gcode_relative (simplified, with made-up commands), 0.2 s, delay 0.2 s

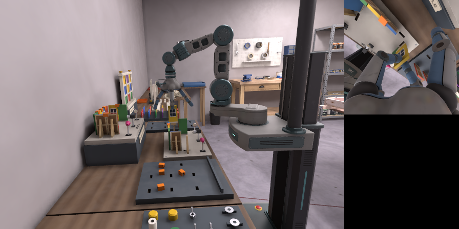R 474 -93 177, -1 0 -100, 7 -100 0, 1, tips 0 -11 156, 98 0 156, 0 9 157, -109 0 151. Base. Camera 421 988 402, 5 -97 -24, -100 -4 -5

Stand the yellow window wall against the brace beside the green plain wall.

G91 G1 X0.6 Y-0.4 Z-14.2 A-0.1 B-0.2 C-0.1 S0.0
